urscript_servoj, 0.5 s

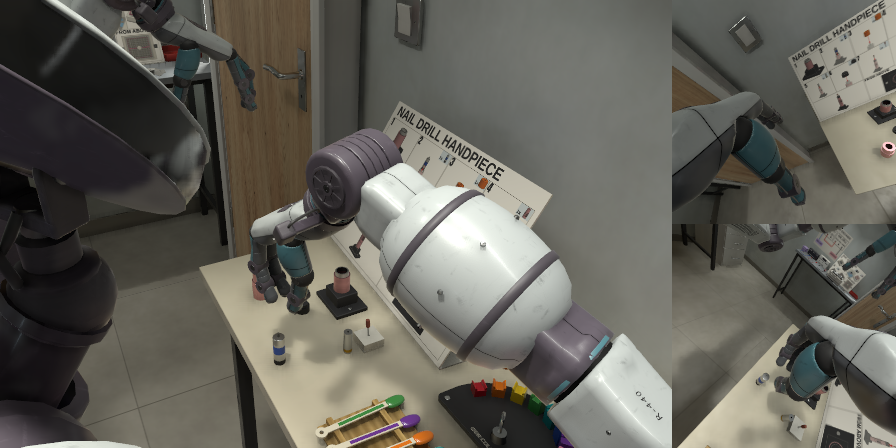R joints 113 16 -69 123 84 -75 6, 461 206 128, 1 -1 -100, -13 99 -1, 19, tips 22 39 152, 33 78 154, 9 79 154. L joints 34 74 47 117 82 -102 15, 525 579 277, 0 0 -100, -100 0 0, 119, tips 21 13 152, 30 -130 154, 6 -130 154. Torso joints 279. Camera 155 -376 628, 48 72 -51, 84 -55 1
servoj([1.9754, 0.2826, -1.2060, 2.1415, 1.4661, -1.3082, 0.1003]) # right
rq_move(215) # right
set_thumb([0.022, 0.039, 0.152]) # right
set_index([0.033, 0.078, 0.154]) # right
set_middle([0.009, 0.079, 0.154]) # right
servoj([0.5896, 1.2832, 0.8260, 2.0473, 1.4241, -1.7756, 0.2620]) # left
rq_move(0) # left
set_thumb([0.021, 0.013, 0.152]) # left
set_index([0.030, -0.130, 0.154]) # left
set_middle([0.006, -0.130, 0.154]) # left
set_torso([0.279])

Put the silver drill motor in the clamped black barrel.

servoj([1.9325, 0.2783, -1.2491, 2.1435, 1.4296, -1.2758, 0.0595]) # right
rq_move(203) # right
set_thumb([0.022, 0.036, 0.153]) # right
set_index([0.034, 0.081, 0.155]) # right
set_middle([0.010, 0.081, 0.154]) # right
servoj([0.5895, 1.2812, 0.8265, 2.0470, 1.4239, -1.7754, 0.2612]) # left
